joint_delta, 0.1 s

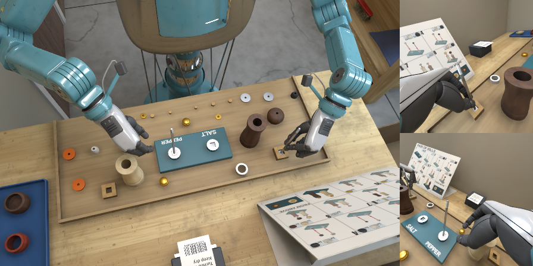R joints 25 51 -24 125 55 -66 43, 442 -189 149, -7 42 -91, 99 16 0, 10, tips 15 30 125, 15 65 126, 7 44 70. L joints 29 33 -23 98 57 -66 14, 511 177 79, -13 -40 -91, -95 30 0, 0, tips 15 -35 125, 17 -51 125, 6 -43 71. Torso joints 341. Base. Camera 735 -155 819, -39 13 -91, 24 97 4

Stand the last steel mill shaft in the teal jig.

R409608583507595576442500t500500500i500499499m500500501 L513507505520505477519500t501493498i501502499m500500498 B500500500
